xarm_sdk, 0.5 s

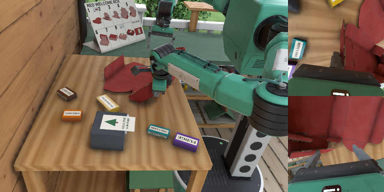R 447 -173 123, 6 21 -98, 100 -4 5, 110. L 478 226 101, -1 -37 -93, -4 -93 37, 0. Base. Camera 571 1011 605, -5 -83 -55, -100 0 8
right.set_servo_cartesian([447.2, -173.3, 123.1, 177.0, -12.3, 88.4])
right.set_gripper_position(850)
left.set_servo_cartesian([478.3, 226.4, 101.1, 158.1, -0.5, -2.6])
left.set_gripper_position(0)
base.move(0.0, 0.0, 0.0)

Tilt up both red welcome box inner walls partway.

right.set_servo_cartesian([440.5, -201.2, 127.1, 177.0, -12.5, 88.1])
left.set_servo_cartesian([478.4, 226.9, 101.1, 158.2, -0.5, -2.6])
left.set_gripper_position(1)
